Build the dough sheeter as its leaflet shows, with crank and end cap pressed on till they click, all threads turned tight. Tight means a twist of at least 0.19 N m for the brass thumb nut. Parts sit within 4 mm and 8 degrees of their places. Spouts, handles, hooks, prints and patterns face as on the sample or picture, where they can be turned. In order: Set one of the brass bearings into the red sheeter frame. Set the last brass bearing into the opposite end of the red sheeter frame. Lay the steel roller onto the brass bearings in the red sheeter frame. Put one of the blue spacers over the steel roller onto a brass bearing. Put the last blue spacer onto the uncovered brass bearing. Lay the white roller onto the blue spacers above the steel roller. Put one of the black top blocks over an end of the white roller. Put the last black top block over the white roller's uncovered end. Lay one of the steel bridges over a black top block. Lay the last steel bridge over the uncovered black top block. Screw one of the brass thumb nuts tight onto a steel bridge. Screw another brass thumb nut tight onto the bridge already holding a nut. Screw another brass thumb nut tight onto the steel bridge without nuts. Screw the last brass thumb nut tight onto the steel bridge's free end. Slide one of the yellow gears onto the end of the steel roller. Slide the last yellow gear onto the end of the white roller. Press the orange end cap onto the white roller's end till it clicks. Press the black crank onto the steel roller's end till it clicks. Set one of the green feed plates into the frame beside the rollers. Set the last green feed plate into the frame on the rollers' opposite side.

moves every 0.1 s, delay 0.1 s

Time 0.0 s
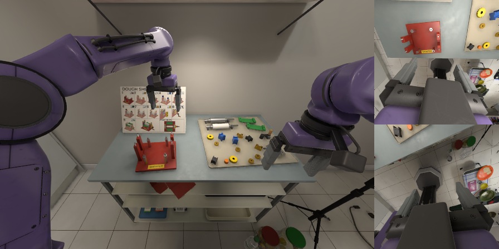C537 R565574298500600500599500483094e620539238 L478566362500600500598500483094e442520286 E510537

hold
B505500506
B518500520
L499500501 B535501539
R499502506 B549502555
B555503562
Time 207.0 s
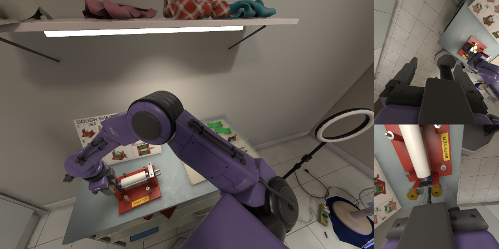C542 R417645305500600500538500408033e485540300 L360564271500600500574500568094e411518205 E458542

hold
hold
hold
R500500499500485501500e503502509
R500500500500469501500
R501500500500450500500
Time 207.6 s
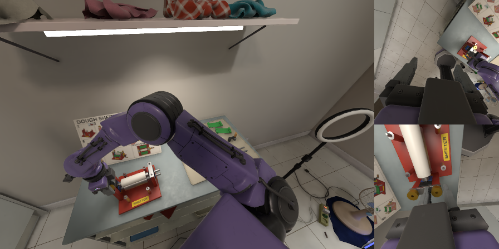C542 R417645305500600500541500409033e485541301 L360564271500600500574500568094e411518205 E458542

R501500500500440500500e506510523
R501500500500434500500
R500500500500432500500e508514527
R500500500500431500500
R500500500500432500500e507517524
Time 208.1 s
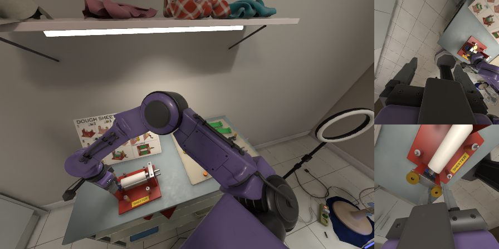C542 R417645305500600500597500474033e488544310 L360564271500600500574500568094e411518205 E458542

R500500500500432500500
R501500500500432500500e508519521
R500500500500432500500
R500500500500432501500e507520518
R500500500500432501500
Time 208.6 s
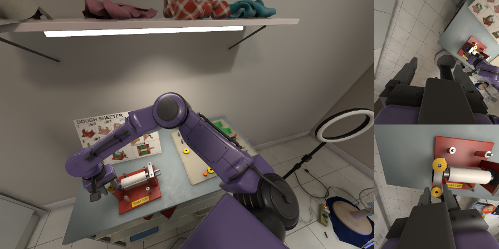C542 R417645305500600499571500570033e491552320 L360564271500600500574500568094e411518205 E458542

R501500500500431500500e506521515
R501500500501431500500
R500501500501432500500e505521512
R500500500500432500500
R500500500500432500500e504522510
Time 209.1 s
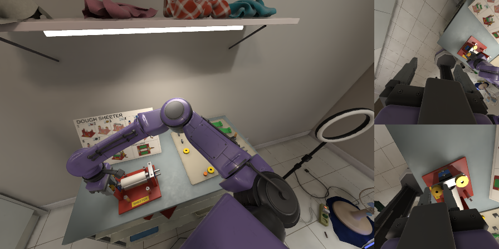C542 R417645305500600500465500594033e494563327 L360564271500600500574500568094e411518205 E458542

R500500500500432500500
R500501500500432501500e504522508
R500500500500432500500
R500500500500433500500e503520505
R500500500501439500500
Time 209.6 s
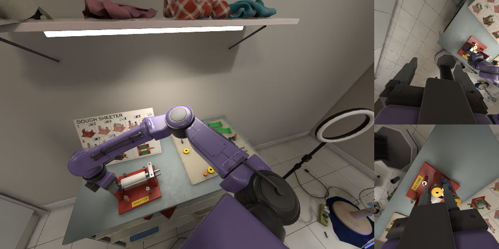C542 R417645305500600499404500528033e495570330 L360564271500600500574500568094e411518205 E458542

R500501500500450501500
R500500500500468501500e501510502
hold
R500500499500496500500
R500500500500500500467
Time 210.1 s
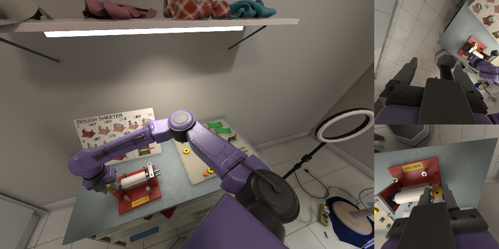C542 R417645305500600499408499462033e496576331 L360565271500600500574500568094e411518205 E458542

hold
hold
hold
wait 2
R501500501500514500500
R501500501500530500500
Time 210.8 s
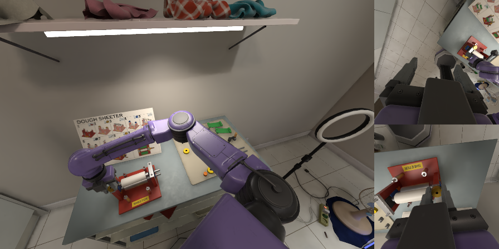C542 R417645305500600499408499462025e496576331 L360565271500600500574500568094e411518205 E458542

R501500501500548500500e498488498
R501500501500559499500
R501500500500565499500e497483495
R501500500500567499500
R501500500500567499500e498482494
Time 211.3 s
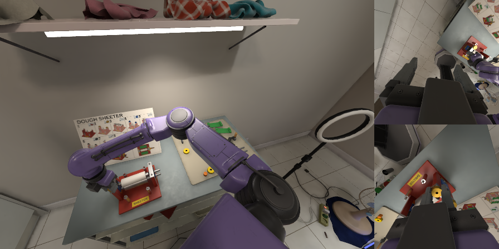C542 R417645305499600500407499537025e495568329 L360565271500600500574500568094e411518205 E458542

R502500500500567499500
R502500500500567499500
R502500500499567499500e496479490
R502500500499567499500e496482490
R502500500499567499500
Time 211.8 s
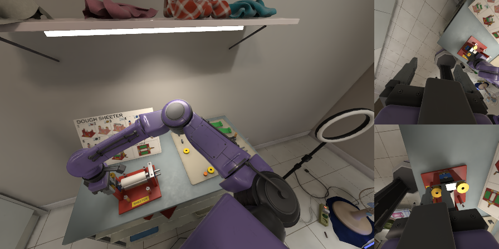C542 R417645305499600500482500598025e493560325 L360564271500600500574500568094e411518205 E458542

R502500500499567499500e495483488
R502500499499567500500
R502500499499567500500
R502500499499567500500e493482483
R502500499499567500500
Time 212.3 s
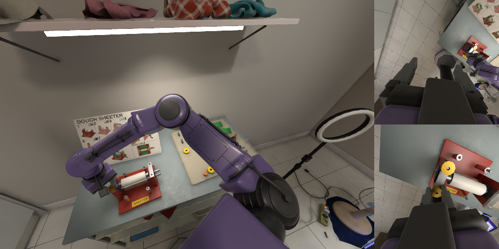C542 R417645305499600500566500575025e491553320 L360564271500600500574500568094e411518205 E458542

R501500499499567500500e494485483
R501500499499567500500
R501500499499565500500
R501500499499559500500e495487480
R501500499500549500500
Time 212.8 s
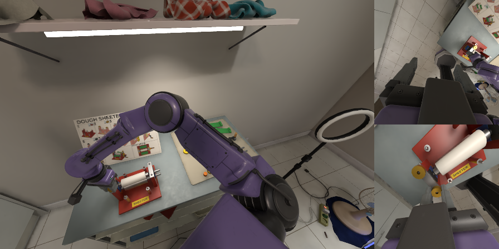C542 R417645305500600500599500484025e488546312 L360565271500600500574500568094e411518205 E458542

R501500499500531500500
R500499499500515500500
hold
hold
hold
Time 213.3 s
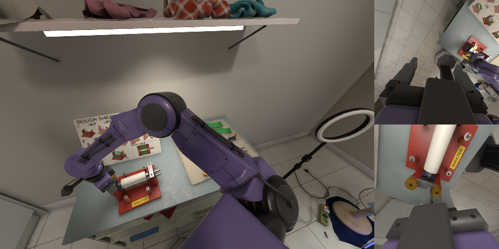C542 R417645305500600500581500442025e487543307 L360564271500600500574500568094e411518205 E458542

R500499499500512500500
R500499499500523500500e499496494
R500499499500523500500
hold
hold
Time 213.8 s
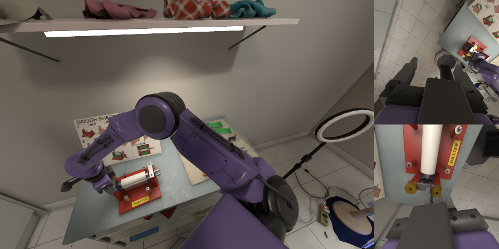C542 R417645305500600500567500426025e486542305 L360565271500600500574500568094e411518205 E458542

hold
R500499499500500500510
R500499499500500500509
hold
hold
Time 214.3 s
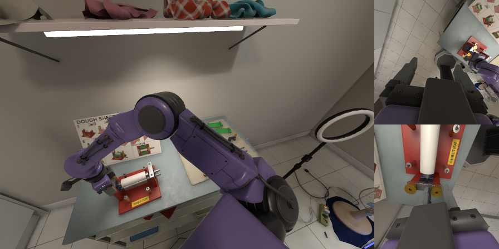C542 R417645304500600500566500425034e486542305 L360565271500600500574500568094e411518205 E458542

hold
hold
R501500501500486500500
R501500500500472500500
R501500500500455500500
R500500500500446500500e506512521
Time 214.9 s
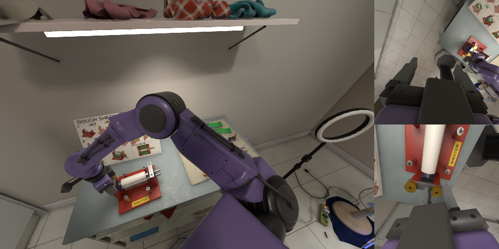C542 R417645305500600500580500440034e487543307 L360565271500600500574500568094e411518205 E458542

R500501500500440500500
R500500500500439501500
R500500500500439500500e507515520
R501500500500439500500
R500500500500439500500
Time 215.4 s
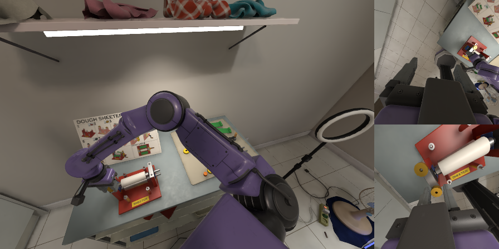C542 R417645305500600500597500525034e490549317 L360564271500600500574500568094e411518205 E458542

R500500500500439500500e506517517
R500500500500439500500
R501501500500440500500e506519516
R500500500500446500500
R500500500500455500500
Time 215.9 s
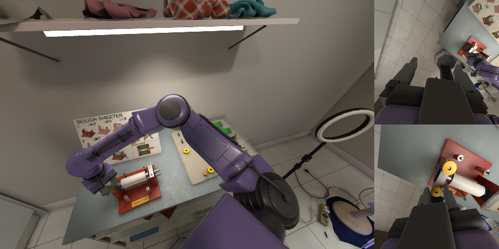C542 R417645305500600500538501593034e492557324 L360564271500600500574500568094e411518205 E458542

R500500500500472500500
R500500500500487500500
hold
R500500500500500500466
hold
